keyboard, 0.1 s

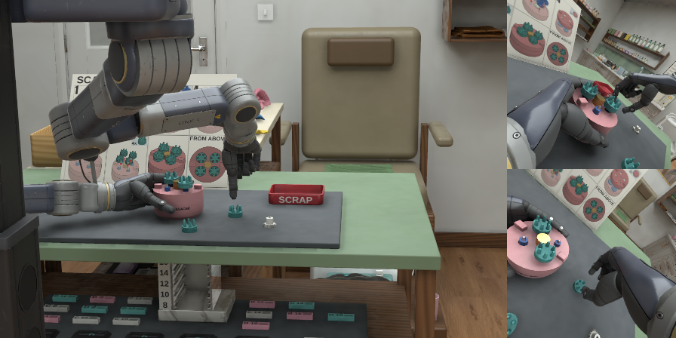R -46 416 1693, -1 100 6, 1 -6 100, 15, tips 15 26 124, 16 68 125, 6 43 74, -10 40 66, -21 39 59. L -161 434 1703, 94 26 -22, -28 19 -94, 96, tips 15 10 124, 21 -110 121, 4 -105 126, -12 -103 123, -28 -101 104. Base. Camera 485, 0 22 98, 100 1 0

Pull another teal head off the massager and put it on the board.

R> a6 r8 e4 thumb 0 -3 1 index -1 4 1 little -1 0 1 L> x9
